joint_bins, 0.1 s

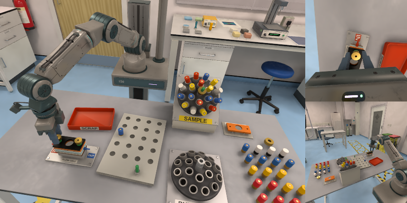R joints 10 55 -12 56 11 70 54, 708 -184 102, 1 0 -100, -97 -26 -1, 34. Torso joints 517. Camera 1119 183 653, -77 -4 -63, -9 99 5

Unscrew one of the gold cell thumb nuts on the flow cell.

124 129 119 128 136 129 170 78 128
